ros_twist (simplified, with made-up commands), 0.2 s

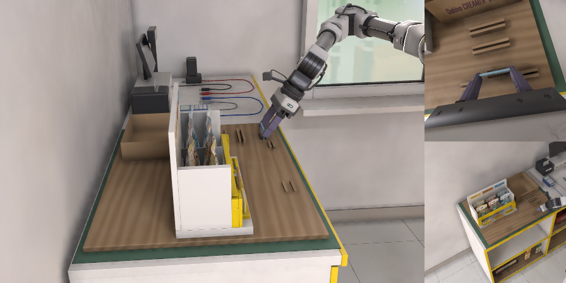R 701 156 39, 52 21 -83, 38 -92 1, 61. Base. Camera 420 1350 527, 32 -86 -40, -94 -34 -3

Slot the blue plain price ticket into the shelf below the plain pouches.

twist: {linear: {x: 0.000, y: 0.000, z: 0.000}, angular: {x: 0.00, y: 0.00, z: 0.00}}
gripper: {position: 0.053}
cmd_vel: {linear: {x: 0.000, y: 0.000}, angular: {z: 0.00}}
